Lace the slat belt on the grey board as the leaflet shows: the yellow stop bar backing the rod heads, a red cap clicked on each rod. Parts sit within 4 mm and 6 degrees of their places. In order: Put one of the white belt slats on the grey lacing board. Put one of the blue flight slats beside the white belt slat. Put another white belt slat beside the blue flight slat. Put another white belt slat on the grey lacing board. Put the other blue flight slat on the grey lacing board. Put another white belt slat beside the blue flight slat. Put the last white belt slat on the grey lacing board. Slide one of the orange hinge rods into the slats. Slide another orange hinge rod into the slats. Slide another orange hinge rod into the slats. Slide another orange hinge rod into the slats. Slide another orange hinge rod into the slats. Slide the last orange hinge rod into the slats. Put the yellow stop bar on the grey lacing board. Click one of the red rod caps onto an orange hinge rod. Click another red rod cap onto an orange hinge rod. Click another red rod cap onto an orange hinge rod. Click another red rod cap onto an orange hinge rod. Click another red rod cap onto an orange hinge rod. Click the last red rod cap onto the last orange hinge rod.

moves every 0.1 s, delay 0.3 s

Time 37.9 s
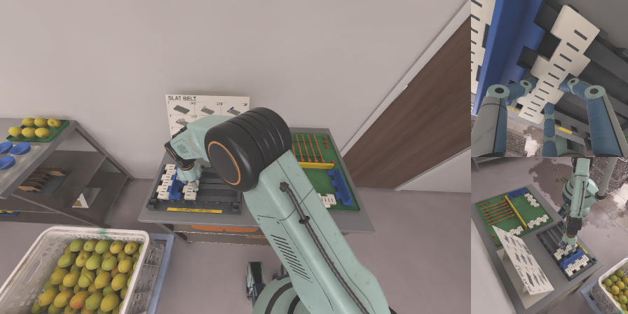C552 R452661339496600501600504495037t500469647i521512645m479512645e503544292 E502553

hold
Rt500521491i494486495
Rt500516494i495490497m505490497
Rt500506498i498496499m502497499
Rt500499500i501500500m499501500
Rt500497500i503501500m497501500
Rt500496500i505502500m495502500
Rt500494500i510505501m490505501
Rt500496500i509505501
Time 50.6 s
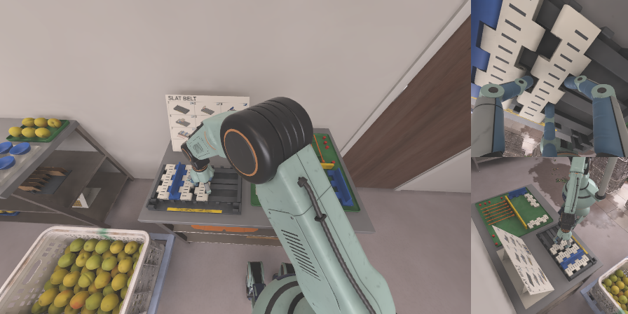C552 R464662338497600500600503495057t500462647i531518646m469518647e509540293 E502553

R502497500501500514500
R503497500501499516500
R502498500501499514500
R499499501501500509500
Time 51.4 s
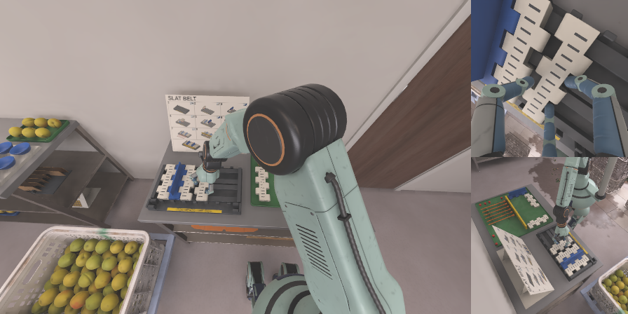C552 R462660338469595501595531496057t500463647i532518646m469518647e517535293 E502553

R491500501
R493500501
hold
R501497499
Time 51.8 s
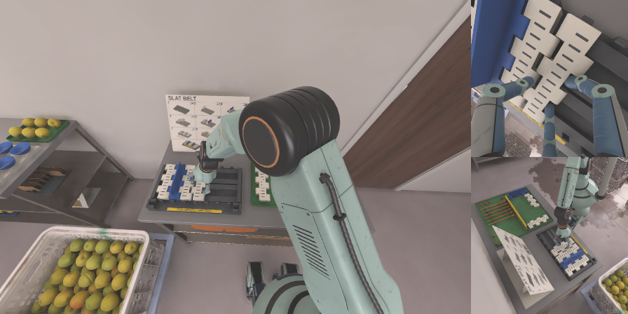C552 R459660338469595502595532496057t500463647i532518646m469518647e515536293 E502553

R503492499
R504488500
R503486500
R502489500
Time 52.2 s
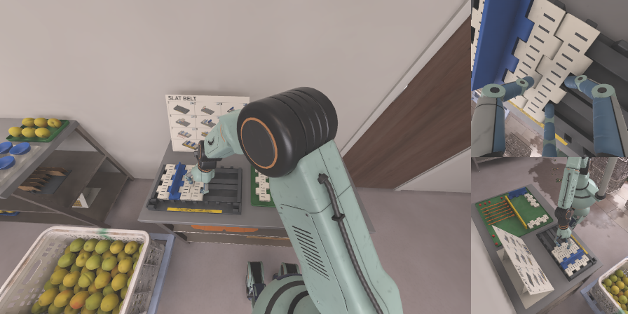C552 R459659338468595502595532496057t500463647i532518646m469518647e516536293 E502553

R501494500
hold
hold
hold
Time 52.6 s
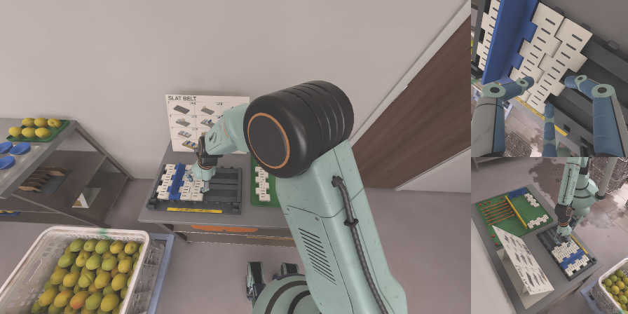C552 R460654338468595502595532496057t500463647i532518646m469518647e518533291 E502553

R503489500t500512500i490495500m510494500
R510479500500500499500
R529481500500500498500t500513500i490494500m511494500
R548489501499500497500t500503499i497498499m504498499
R557496501499500497500t500508497i491495496m510495496
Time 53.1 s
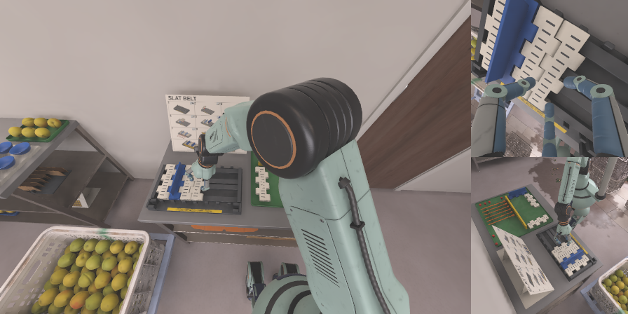C552 R463649338469595502595531496038t500474647i524514646m476513647e520530289 E502553

R560499501500500496500t500502499i498499499m503499499
R562500500500500496500t500507498i492496498m508495497
R561500500499500496500t500511496i488493495m513492494
R562501501499500496500t500499501i501501501m499500501
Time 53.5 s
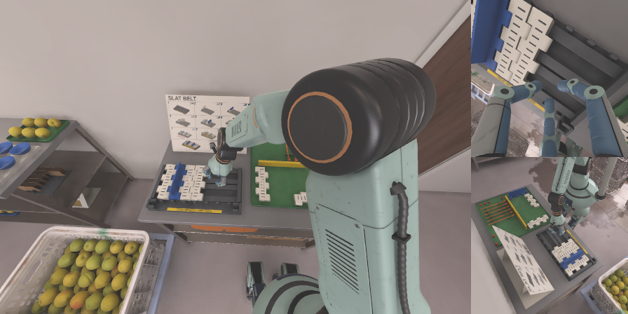C552 R485647338473596502596527496023t500480645i518510644m484510645e531524286 E502553

R561501501500500496500t500502500i496498499m504498499
R562500500500500495500t500492504i507504505m491505505
R563500500500500495500t500495502
R562500501500500496500m493504503
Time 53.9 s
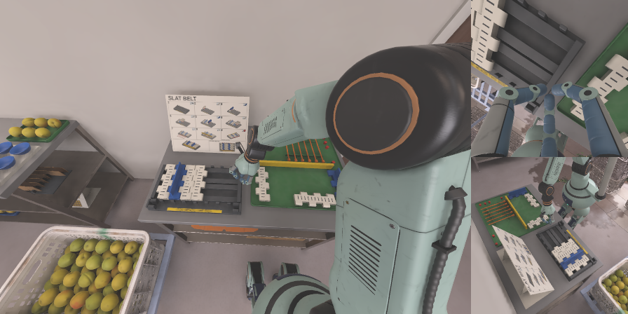C552 R511647338477597501597523496014t500484644i513508644m489507643e542520284 E502553

R562501501499500496500
R561501500499500495500
R561501500500501495500i501500500
R562500501500501495500
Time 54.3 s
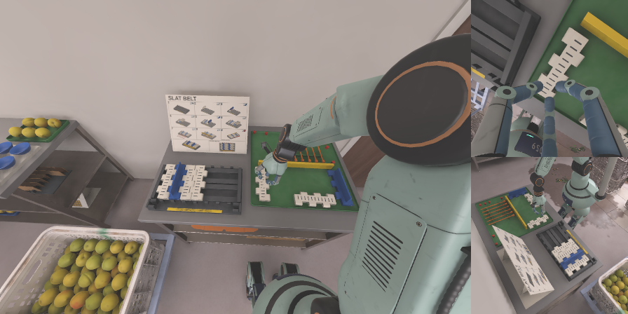C552 R539647338482598501598518496025t500479646i517510647m482510647e551519283 E502553

R561501501500500496500
R563501501500500496500
R562501501499500495500
R562500501499500495500
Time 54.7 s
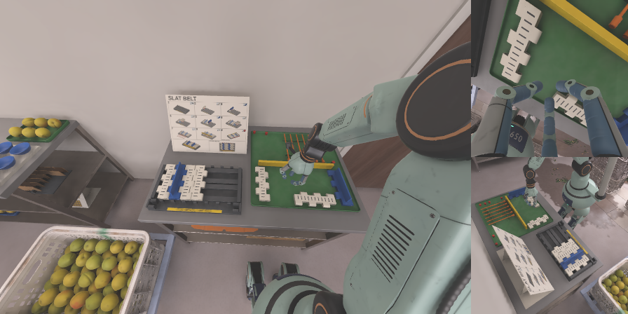C552 R565647338487599501599513495026t500479647i518510647m482510647e560519283 E502553

R562501500500500495500
R562501501500500496500
R562501501500500496500
R560500501500500495500
